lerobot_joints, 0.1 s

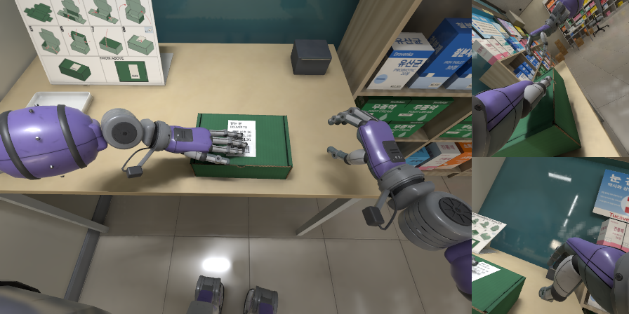R joints 12 62 -26 132 145 23 -82, 438 -152 160, 56 44 -70, 74 12 67, 47, tips 15 16 124, 21 78 125, 4 78 125, -12 78 121. L joints 55 66 -66 116 -93 26 138, 388 132 51, 15 -21 -97, -32 91 -25, 26, tips 55 -104 74, 26 -139 102, 8 -150 106, -17 -145 97. Torso joints 465. Base. Head 10 60. Camera 136 12 535, 49 9 -87, 18 -98 0
{"right_j1.pos": 12.1, "right_j2.pos": 62.1, "right_j3.pos": -26.5, "right_j4.pos": 131.5, "right_j5.pos": 144.6, "right_j6.pos": 22.9, "right_j7.pos": -81.7, "right_grip.pos": 49, "right_thumb_x.pos": 14.8, "right_thumb_y.pos": 16.0, "right_thumb_z.pos": 124.4, "right_index_x.pos": 21.4, "right_index_y.pos": 77.6, "right_index_z.pos": 125.1, "right_middle_x.pos": 3.9, "right_middle_y.pos": 78.0, "right_middle_z.pos": 124.9, "right_ring_x.pos": -12.2, "right_ring_y.pos": 78.0, "right_ring_z.pos": 121.5, "left_j1.pos": 54.7, "left_j2.pos": 65.8, "left_j3.pos": -66.0, "left_j4.pos": 116.0, "left_j5.pos": -93.2, "left_j6.pos": 26.4, "left_j7.pos": 137.6, "left_grip.pos": 27, "left_thumb_x.pos": 55.2, "left_thumb_y.pos": -104.0, "left_thumb_z.pos": 74.2, "left_index_x.pos": 26.2, "left_index_y.pos": -139.4, "left_index_z.pos": 101.9, "left_middle_x.pos": 7.7, "left_middle_y.pos": -149.6, "left_middle_z.pos": 106.0, "left_ring_x.pos": -17.4, "left_ring_y.pos": -145.2, "left_ring_z.pos": 97.2, "t1.pos": 464.6, "forward.pos": 0.0, "left.pos": 0.0, "turn_left.pos": 0.0, "pan.pos": 10.5, "tilt.pos": 60.3}

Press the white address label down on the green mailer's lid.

{"right_j1.pos": 12.2, "right_j2.pos": 62.0, "right_j3.pos": -26.6, "right_j4.pos": 131.5, "right_j5.pos": 144.7, "right_j6.pos": 22.9, "right_j7.pos": -81.8, "right_grip.pos": 49, "right_thumb_x.pos": 14.9, "right_thumb_y.pos": 15.7, "right_thumb_z.pos": 124.4, "right_index_x.pos": 21.4, "right_index_y.pos": 77.6, "right_index_z.pos": 125.0, "right_middle_x.pos": 3.9, "right_middle_y.pos": 78.0, "right_middle_z.pos": 124.9, "right_ring_x.pos": -12.2, "right_ring_y.pos": 78.1, "right_ring_z.pos": 121.4, "left_j1.pos": 56.7, "left_j2.pos": 63.8, "left_j3.pos": -64.0, "left_j4.pos": 110.1, "left_j5.pos": -85.6, "left_j6.pos": 30.4, "left_j7.pos": 130.4, "left_grip.pos": 29, "left_thumb_x.pos": 55.5, "left_thumb_y.pos": -104.2, "left_thumb_z.pos": 75.0, "left_index_x.pos": 27.0, "left_index_y.pos": -143.7, "left_index_z.pos": 95.3, "left_middle_x.pos": 4.7, "left_middle_y.pos": -152.6, "left_middle_z.pos": 103.0, "left_ring_x.pos": -17.4, "left_ring_y.pos": -144.6, "left_ring_z.pos": 98.1, "t1.pos": 464.8, "forward.pos": 0.0, "left.pos": 0.1, "turn_left.pos": 0.0, "pan.pos": 10.5, "tilt.pos": 60.2}
